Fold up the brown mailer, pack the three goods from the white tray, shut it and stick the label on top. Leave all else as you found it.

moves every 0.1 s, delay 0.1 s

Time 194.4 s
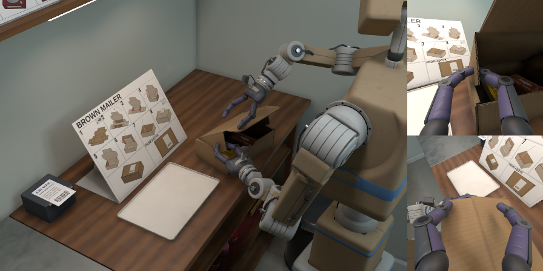C536 R520714572434562456454513588086t500448646i500550646e619679611 L510736567447491584585500553000t500505644i500492644e546714460

R499515500512500500500t500503500
R497514503510500498500t500504500
R495515505505500495500t500505500
R495515506499500492500t500506501
R495514506494500491500t500507501
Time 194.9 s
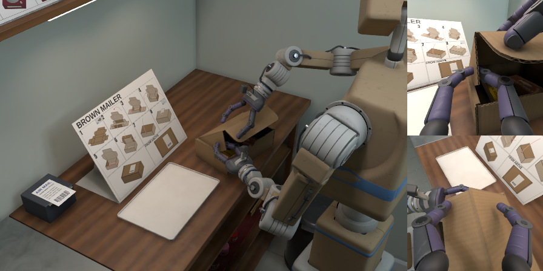C536 R519722573437569464453503588088t500446645i500550646e616678610 L510735568447491584585500553000t500505644i500492645e546714461

R496512505492501492500t500508501
R498507503495501495500t500508501
Rt500506501i500497501
Rt500508501i500490501
Rt500509500i500488501
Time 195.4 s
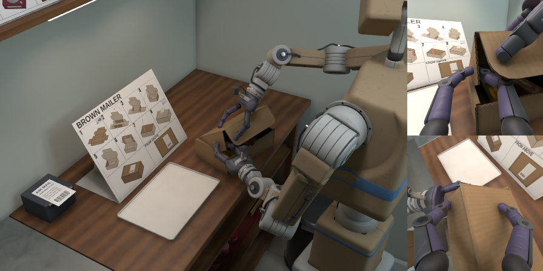C536 R517726575444572458453515587090t500446646i500553646e610675607 L510735568447491584585500553000t500505644i500492645e546714461

Lt500480487i500526487
Lt500493496i500509496
Lt500501500i500499500
Lt500503500i500497500
Lt500505500i500496500
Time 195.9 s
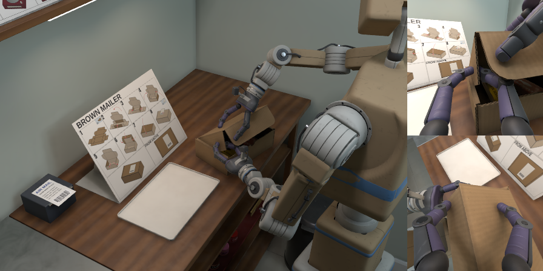C536 R517726575444572459454514587089t500446646i500551646e610675607 L510735568447491584585500553000t500507645i500491645e546714460

Lt500509501i500493501
Lt500508501i500492501
Li500496501
R501501500
hold
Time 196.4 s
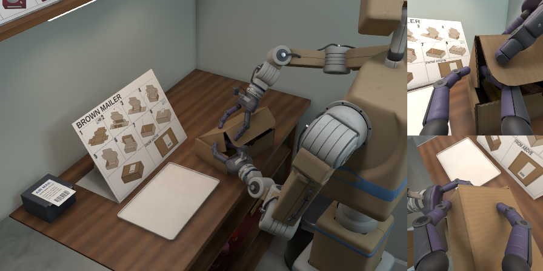C536 R517726575444572458454515587087t500446646i500550646e610675607 L510735568447491584585500553017t500517646i500483646e546714460

L501499498500499500500
R501503500501501500500 L506503492501497501500
R501505501502501501500t500507500i500493500 L512506485501496501500e512503499
R502507502503501501500t500506500i500494500 L519506477500498500500
R501507503504501501500t500506501i500497501 L522503471498501498500
R499507504502501499500t500505501i500498501 L520499461495505497500
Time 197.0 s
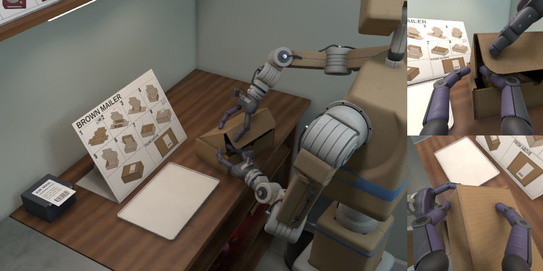C536 R517728576443572461454511588086t500445645i500548646e611676607 L515738562444491582583500556017t500517646i500483646e550716457

R496507505501501497500i500498501 L513496454493508496500
R495507505500501497500i500497500 L498489458493510496500e461482447
R496507505501500498500t500509501i500492500 L485482465493510496500e452472454
R499508502503500500500i500491500 L479479470492511497500
R502507499505501502500t500509500i500491500 L481480473493510497500
